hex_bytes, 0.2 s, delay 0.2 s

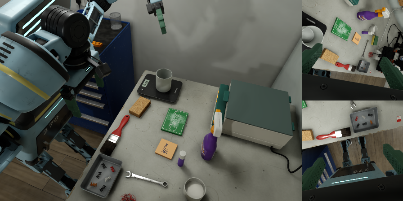R -171 416 391, 0 100 0, -35 0 -94, 110. L 53 448 831, 26 71 -65, -11 -65 -75, 110. Camera 808, 0 74 67, 100 0 0

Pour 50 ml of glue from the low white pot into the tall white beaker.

8008008008008008000007D87F38F666480D7A6000
